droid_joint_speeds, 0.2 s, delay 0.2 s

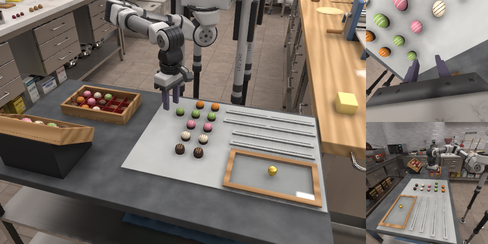R joints 57 106 -82 118 -72 91 -13, 654 31 84, -1 -2 -100, 97 -25 -1, 41. Torso joints 613. Base. Camera 1403 371 603, -75 -30 -59, -37 93 0

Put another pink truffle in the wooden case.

[-0.27, -0.09, -0.11, -0.06, -0.12, -0.06, -0.30, 0.63, 0.000, 0.000, 0.000, 0.00]
